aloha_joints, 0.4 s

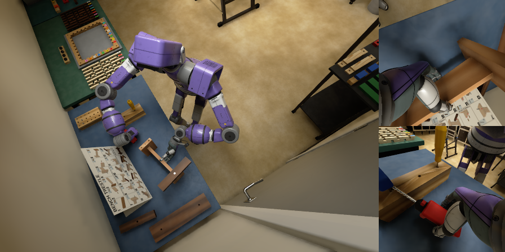R joints 97 27 -101 77 -88 96 65, 453 -182 841, 20 -35 -92, -97 8 -24, 45, tips 15 15 125, 21 75 126, 4 74 126, -12 73 122. L joints 59 52 -78 123 -5 -60 -106, 490 127 892, 97 -25 0, 0 -2 100, 63, tips 15 -10 124, 21 -88 126, 4 -88 126, -13 -88 122. Torso joints 461. Base. Camera 585 457 2111, -29 -23 -93, -50 87 -6
[1.026, 0.903, -1.363, 2.154, -0.095, -1.042, -1.843, 0.66, 0.015, -0.010, 0.124, 0.021, -0.088, 0.126, 0.004, -0.088, 0.126, -0.013, -0.088, 0.122, 1.692, 0.464, -1.760, 1.341, -1.541, 1.681, 1.139, 0.47, 0.015, 0.015, 0.125, 0.021, 0.075, 0.126, 0.004, 0.074, 0.126, -0.012, 0.073, 0.122, 0.461, 0.000, 0.000, 0.000]

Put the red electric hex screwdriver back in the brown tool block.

[1.024, 0.903, -1.363, 2.157, -0.102, -1.046, -1.843, 0.50, 0.018, -0.062, 0.106, 0.020, -0.053, 0.120, 0.005, -0.068, 0.122, -0.011, -0.080, 0.121, 1.692, 0.465, -1.760, 1.342, -1.542, 1.680, 1.140, 0.27, 0.016, 0.035, 0.121, 0.021, 0.062, 0.123, 0.004, 0.067, 0.124, -0.012, 0.068, 0.121, 0.461, 0.000, 0.000, 0.000]
